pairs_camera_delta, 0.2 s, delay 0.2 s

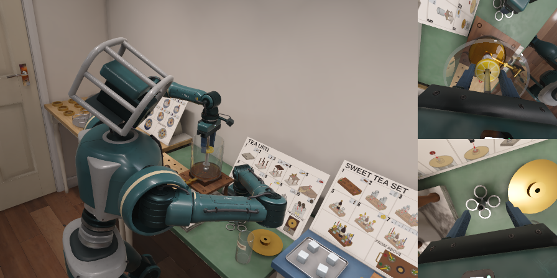R 131 303 1260, 2 84 54, 68 38 -62, 80. L -5 34 1277, -7 89 46, -52 36 -77, 52. Base. Camera 907, 7 -89 -45

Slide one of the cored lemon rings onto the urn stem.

R: position x=+0 y=+0 z=+0 | L: position x=+0 y=+4 z=+2 rotation rx=-0.1 ry=+0.0 rz=+0.0 grip=-2
